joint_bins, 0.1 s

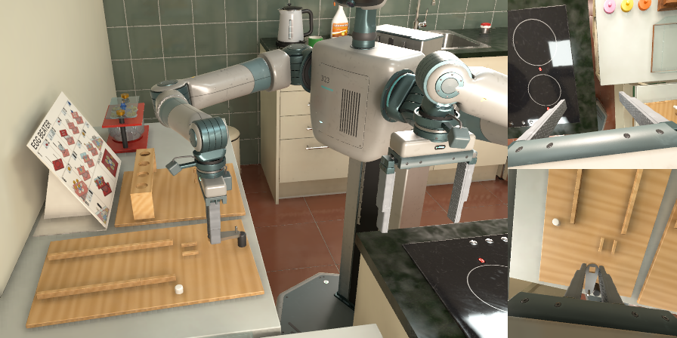R joints 85 10 -84 92 -96 95 104, 585 49 72, 1 0 -100, -39 -92 0, 30. L joints 131 80 -104 119 109 -110 107, 413 475 263, 0 0 -100, 91 -42 0, 128. Torso joints 673. Base. Camera 1085 889 743, -53 -72 -46, -80 60 -1

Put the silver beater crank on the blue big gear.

130 138 130 137 131 130 119 0 128 128 128 128 128 128 128 255 128 128 128 128
